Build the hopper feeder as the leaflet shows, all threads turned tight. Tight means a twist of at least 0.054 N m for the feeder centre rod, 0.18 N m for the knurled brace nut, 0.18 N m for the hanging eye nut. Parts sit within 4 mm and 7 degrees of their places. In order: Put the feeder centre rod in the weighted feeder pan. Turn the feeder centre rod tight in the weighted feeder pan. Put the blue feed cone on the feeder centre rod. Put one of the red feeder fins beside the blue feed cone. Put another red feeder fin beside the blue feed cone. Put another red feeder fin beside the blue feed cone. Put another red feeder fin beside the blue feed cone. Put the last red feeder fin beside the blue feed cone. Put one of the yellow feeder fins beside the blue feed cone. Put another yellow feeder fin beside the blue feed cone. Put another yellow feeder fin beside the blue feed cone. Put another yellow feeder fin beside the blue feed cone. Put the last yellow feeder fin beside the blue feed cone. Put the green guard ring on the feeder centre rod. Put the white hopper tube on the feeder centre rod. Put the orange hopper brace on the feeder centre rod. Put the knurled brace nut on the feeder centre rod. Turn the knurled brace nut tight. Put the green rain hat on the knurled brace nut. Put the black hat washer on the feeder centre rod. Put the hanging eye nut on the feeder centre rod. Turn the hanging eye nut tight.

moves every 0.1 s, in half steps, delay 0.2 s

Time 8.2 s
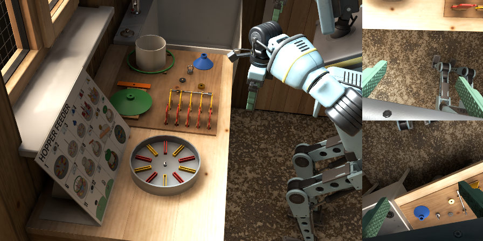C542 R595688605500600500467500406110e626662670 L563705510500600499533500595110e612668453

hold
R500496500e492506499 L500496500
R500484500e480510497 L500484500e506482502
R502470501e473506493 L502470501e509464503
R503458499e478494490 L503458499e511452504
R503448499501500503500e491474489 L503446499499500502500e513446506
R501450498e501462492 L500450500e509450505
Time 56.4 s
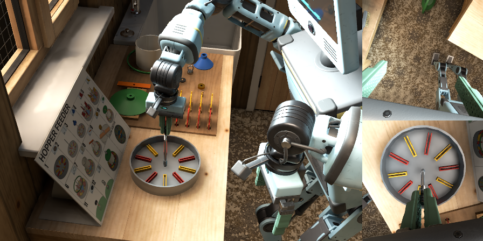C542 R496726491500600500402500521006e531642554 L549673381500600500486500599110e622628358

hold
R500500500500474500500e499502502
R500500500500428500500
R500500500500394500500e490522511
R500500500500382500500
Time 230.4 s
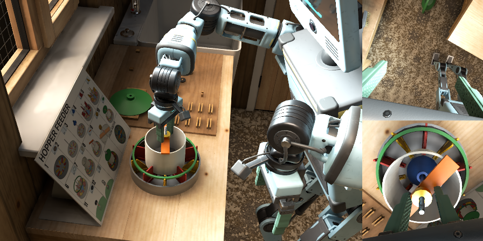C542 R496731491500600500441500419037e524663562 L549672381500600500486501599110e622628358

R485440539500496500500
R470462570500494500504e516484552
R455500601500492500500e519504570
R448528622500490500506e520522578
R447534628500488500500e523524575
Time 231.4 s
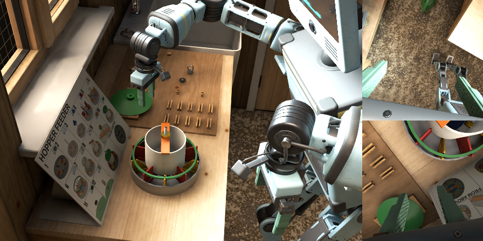C542 R478728533500600500453500412046e533665587 L549672381500600500486500599110e622628358

R446534623501488503500
R454542607499490502500
R467552580500494500500
R480558546502496501500e492524491
R489556520
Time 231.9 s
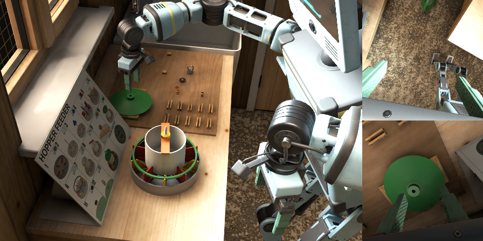C542 R464738566500600499461500408051e535673594 L549672381500600500486500599110e622628358

R496542505
R500522500
hold
hold
R500516500
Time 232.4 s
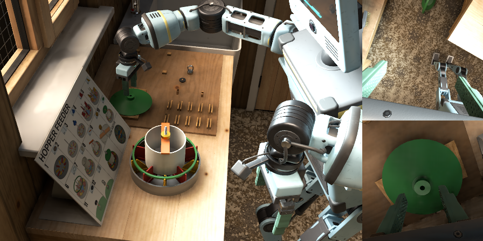C542 R461750572500600500463500407051e534679592 L549673381500600500486501599110e622628358

R500532500
R500542500
R500538500500500500460
R500524500500500500460
R499506502500500500460
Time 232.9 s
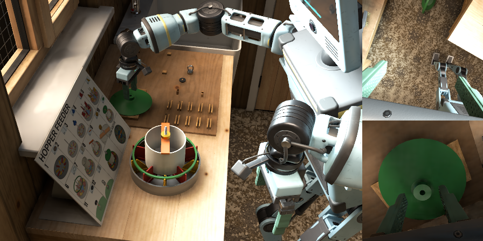C542 R461755572500600500463500407051e534682591 L549672381500600500486501599110e622628358

R500500500500500500471
R500496500
R500478500
R501454498
R504428493500496500500e507460511
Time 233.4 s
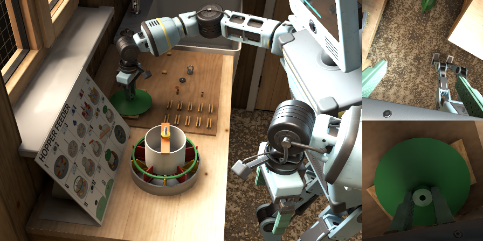C542 R461758572500600500463500407028e533683591 L549672381500600500486501599110e622628358

R508410484500490500500e509450511
R517404461500478500500e508450509
R528412436500464500500
R536420413500454500500
R545432399501446498500
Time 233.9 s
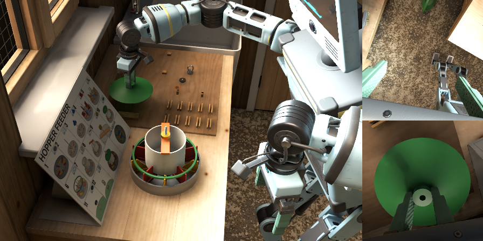C542 R463739568500600500471500404028e535673594 L549673381500600500486501599110e622628358

R546436393501442498500e496466482
R544436395498442499500e490466473
R545438393498442499500e488466466
R547444391500440500500e483468456
R549456386500438500500e481472449
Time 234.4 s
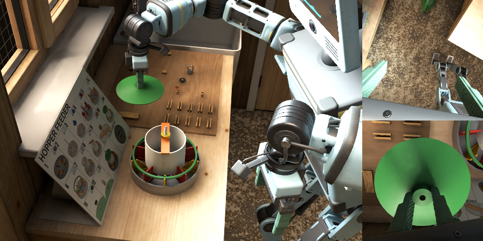C542 R474720542500600500520500402028e535664590 L549672381500600500486501599110e622628358

R550472384500436500500
R551486380500436500500
R550498382500436500500
R545506391500440500500e478498427
R539514408500448500500e484498435
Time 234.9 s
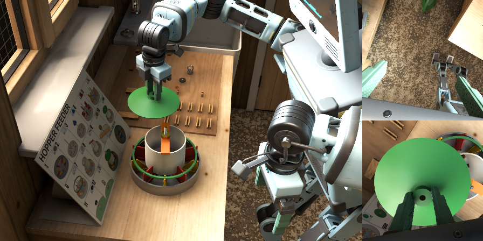C542 R488710511500600500571500430028e529658576 L549672381500600499486501599110e622628358

R524528443498468499500
R510538476498488499500
R501526496
R500508500500500500500
hold
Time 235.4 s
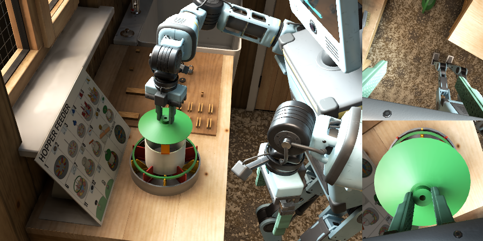C542 R496715491500600500592500461028e525660563 L549673381500600500486501599110e622628358

hold
R499502502
R499508502
R500512500
R500512500
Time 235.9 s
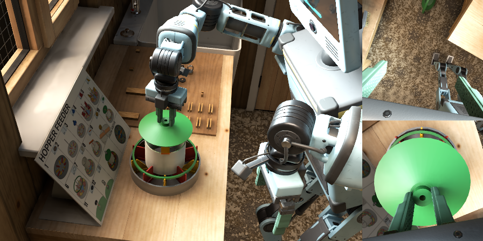C542 R496716491500600500592500461028e525660563 L549672381500600500486501599110e622628358

R500510500
R500510500
R500510500
R500510500
R500512500
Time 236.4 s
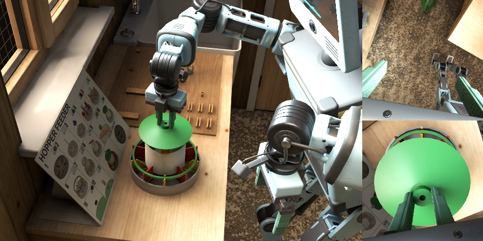C542 R496720491500600500592500461028e525662563 L549672381500600500486501599110e622628358

R500512500
R500512500
R500510500
R500510500
R500510500
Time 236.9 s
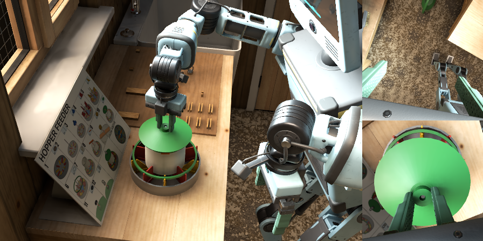C542 R496723491500600500592500461028e525664563 L549672381500600500486501599110e622628358

R500512500
R500512500
R500512500
R500510500
R500508500
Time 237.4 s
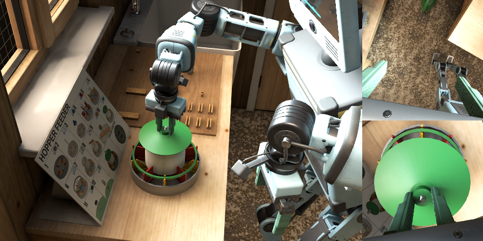C542 R496726491500600500592500461028e524665563 L549672381500600500486501599110e622628358

R500500500
hold
hold
hold
hold
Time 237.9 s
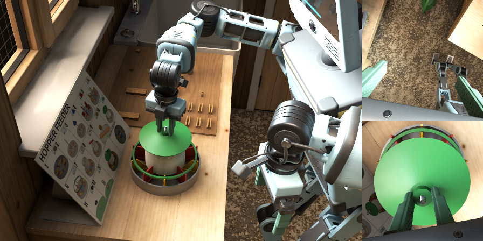C542 R496727491500600500592500461028e524666563 L549673381500600500486501599110e622628358

hold
R500500500500500500512
hold
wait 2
R500488500
R500464500
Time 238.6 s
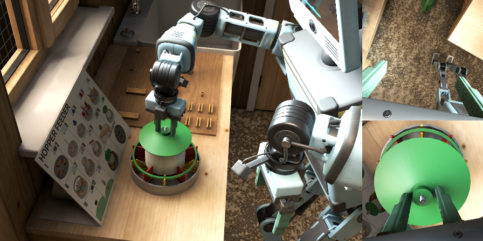C542 R496727491500600500592500461040e524666563 L549672381500600500486501599110e622628358

R504458527500504500500
R510476571500508500500
R514500610500512500503e531496601
R517518630500514500500
R518528635500516500500
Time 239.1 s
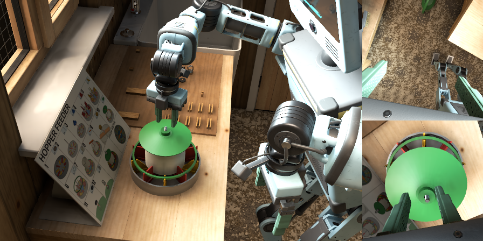C542 R497720498500600500591500459040e526663570 L549673380500600500486500599110e622628358

R519534633501516498500
R519532633501516498500e569522603
R518532635501516498500e576520595
R518532635500516500503e584524589
R518532635502516501500e587528580
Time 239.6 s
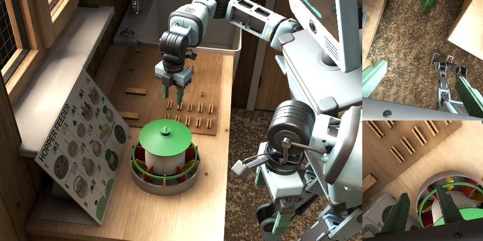C542 R501727534500600500584500446043e541668600 L549673381500600500486500599110e622628358

R518532635502514501504e587528567
R518532635501514498500e586524557
R516530634500516500500
R516532634502516501500
R519534633502516501500
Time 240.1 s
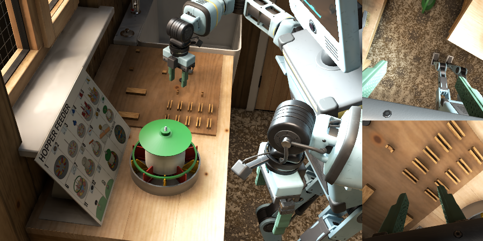C542 R506736570500600500576500435047e565675621 L549672381500600500486500599110e622628358

R517532632500516500500
R515540613500514500503
R511552582502510501500
R505558548
R501554522500502500500
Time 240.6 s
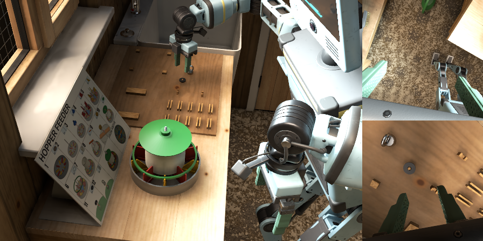C542 R511745605500600499565499424048e584680629 L550672381500600500486500599110e622628358

R500540506
R500518500
R500504500
hold
hold
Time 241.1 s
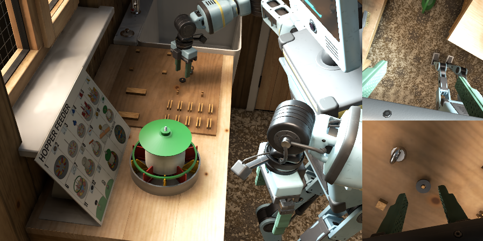C542 R512757612500600500564500423050e584681629 L549672381500600500486501599110e622628358

R499516497
R499534497
R500542500
R500538500502502501460
R500522500502500501460
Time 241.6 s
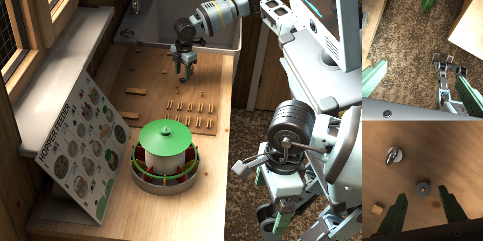C542 R512761612500600500564500423050e583682629 L549672381500600500486501599110e622628358

R500508500500500500460
R500500500500500500467
hold
hold
R500496500
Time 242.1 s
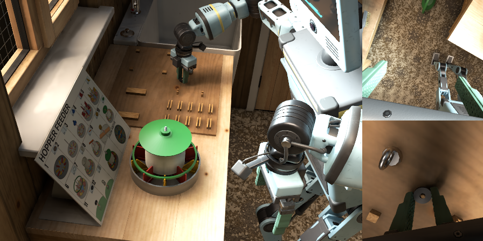C542 R512765612500600500563500423027e582682628 L549672381500600500486501599110e622628358

R500476500
R501452498
R499422489500496500500
R498406474500492500500
R491410438500482500500
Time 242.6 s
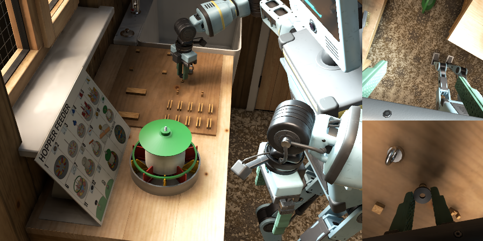C542 R512758611500600500564500423027e583682629 L549672381500600500486501599110e622628358

R488424405501470498500
R483438380501464498500e442482485
R482448372498462499500e429476474
R483452370498460499500e424472468
R485456370500460500500e415472457
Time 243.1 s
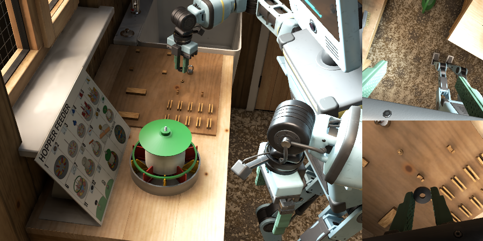C542 R509737589500600501580501440027e578678627 L549673381501600499486501599110e622628358

R483454370500460500500e415468450
R481452367498460499500e413466439
R483454368498460499500e414464429
R483456370500460500500
R481458367500460500500
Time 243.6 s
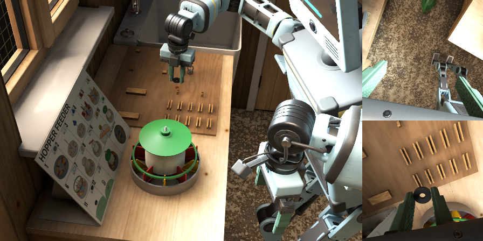C542 R504724553500600500597500474027e556670615 L549672381500600499486501599110e622628358

R482466365498460499500
R482480365497458501500e434476395
R481490363499458502500
R480496365499460502500
R483502374500462500500
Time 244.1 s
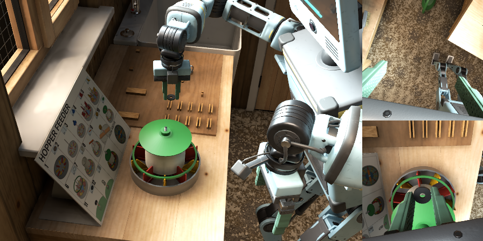C542 R499716517500600500599500512027e535662589 L549672381500600499486501599110e622628358

R487510407500472500500e474500413
R492518442499482502500
R496512475497492501500
hold
R499500502
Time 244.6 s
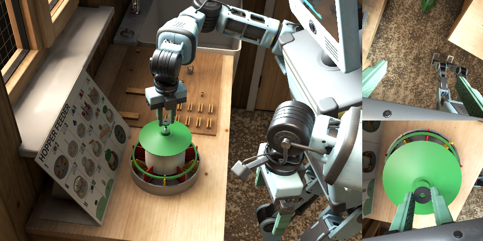C542 R496718491500600501592500538027e525662564 L549673381500600500486501599110e622628358

hold
R500502500
R500506500
R500510500
R500512500
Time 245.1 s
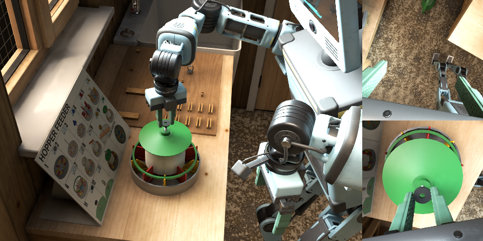C542 R496718491500600500593500538027e525663563 L549672381500600500486500599110e622628358

R500512500
R500512500
R500510500
R500510500
R500500500
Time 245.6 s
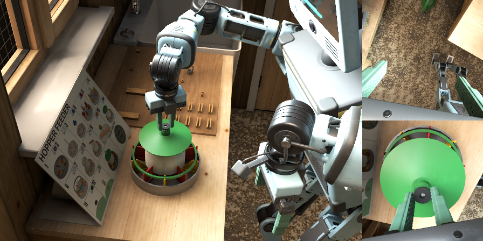C542 R496721491500600500593500538027e524664563 L549672381500600500486501599110e622628358

hold
hold
hold
hold
hold
hold
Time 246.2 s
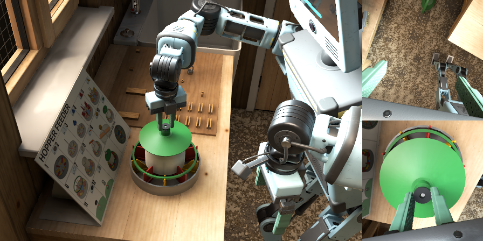C542 R496721491500600500593500538027e524664563 L549672381500600500486501599110e622628358

hold
R500502500
R500506500
R500510500
R500514500
R500512500
R499512502
R500510500
R500506500
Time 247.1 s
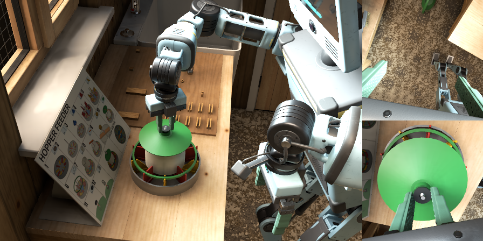C542 R496724491500600500593500538027e524666563 L549672381500600500486501599110e622628358

hold
hold
R500500500
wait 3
R498500499500500500513
hold
hold
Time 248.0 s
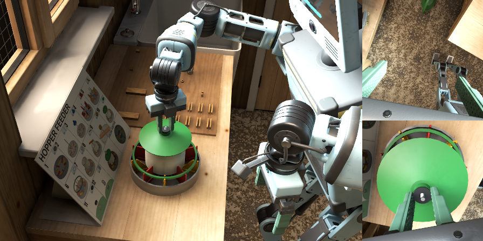C542 R496724491500600500593500538027e524666563 L549672381500600500486501599110e622628358

hold
R502494501
R503476503
R504464520500508500500
R512478565500528500500
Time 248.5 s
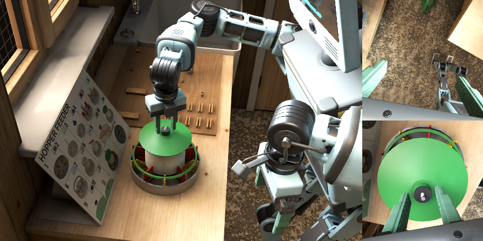C542 R496723491500600500593500538040e524666563 L549672381500600500486501599110e622628358

R519500606500546500503e531496601
R522516630500554500500e543502616
R524524635500556500500e553510617
R526528635501558498500e563516614
R525524633501558498500
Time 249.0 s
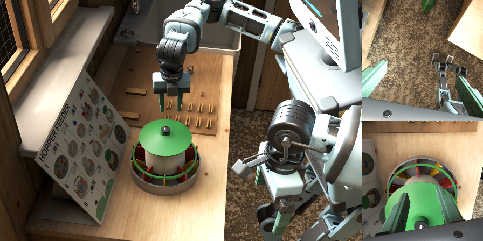C542 R500721515499600500600501504043e530664582 L549672381500600500486500599110e622628358

R523524632501558498500
R525528633501558498500
R524528635500558500500
R524526635500558500503
R525526633501558498500
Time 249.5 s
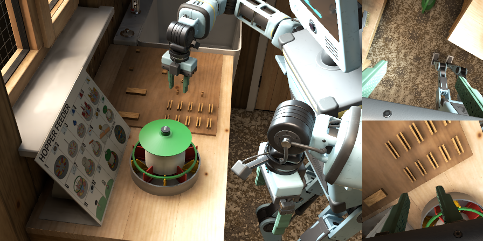C542 R507728551500600500587500451043e551670611 L549672381500600500486500599110e622628358

R523526632501558498500
R522526634502558501500
R522526634502558501500
R523524632500558500500
R525526633501558498503
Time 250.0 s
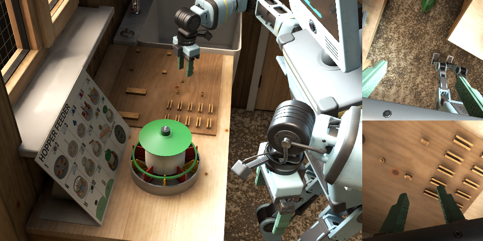C542 R513735587500600500549500413046e577678627 L549672381500600500486500599110e622628358

R523526632501556498500e560514510
R521532621500552500500e547514505
R516544592502540501500e531510502
R510552558502524501500e513504500
R503556528502512501500e501502498
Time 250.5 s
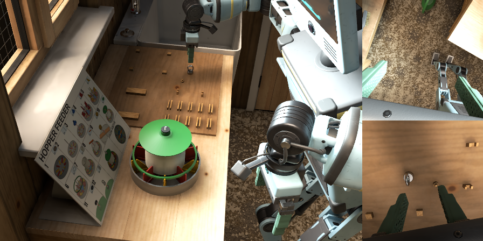C542 R519743622500600499500499400049e595682631 L549673381500600500486500599110e622629358

R501546509e495500496
R500526500e497502497
R498506499500500500500
R500500500
hold
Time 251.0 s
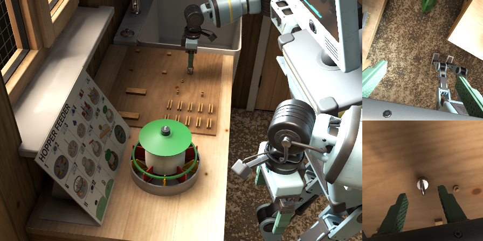C542 R520754627500600500491500400049e596682631 L549672381500600500486501599110e622628358

R500504500
R500518500
R500530500
R500538500
R500540500
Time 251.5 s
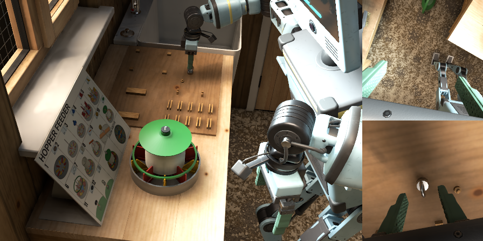C542 R520757627500600500491500400049e595683631 L549672381500600500486501599110e622628358

R501538498
R500530500500502500460
R500516500500502500460
R500506500499500502460
hold
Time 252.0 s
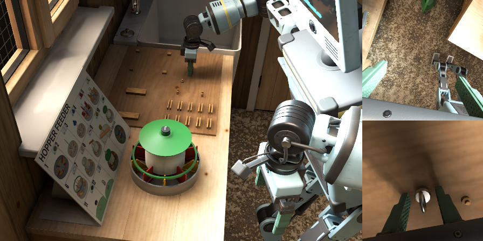C542 R520766627501600500491500400033e592683631 L549672381500600500486501599110e622628358

R500500500500500500500
hold
R500494500
R500472500
R499444496500496500500
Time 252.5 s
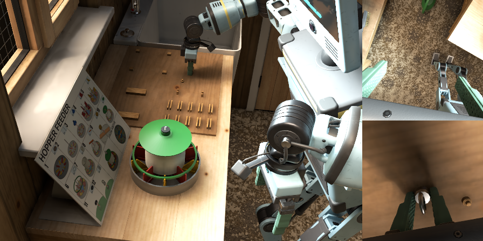C542 R520766627500600500491500400025e592683631 L549672381500600500486501599110e622628358

R498418489500490500500
R494406468500474500500
R488414435500442500500
R482432403500414500500
R479448385501400498500
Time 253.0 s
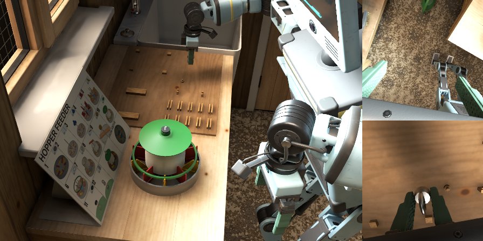C542 R519748622499600500506500400025e596682631 L550672381500600500486501599110e622628358

R478458379501396498500
R478462379500392500500
R479462379499392502500e428480482
R479462379500394500500e422472474
R477460380500394500500e415468465
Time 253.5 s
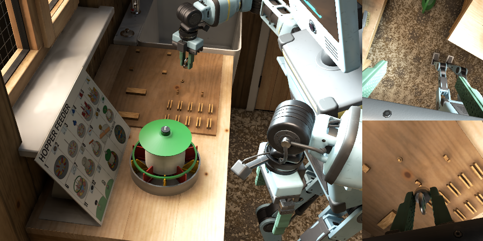C542 R514735591500600500585500447025e583679629 L549672381500600499486501599110e622628358

R478464379500392500500e415470459
R478462379497392501500e415470450
R478460379498392499500e411470438
R478462379500394500500e414468431
R478462379499394502500e420470425
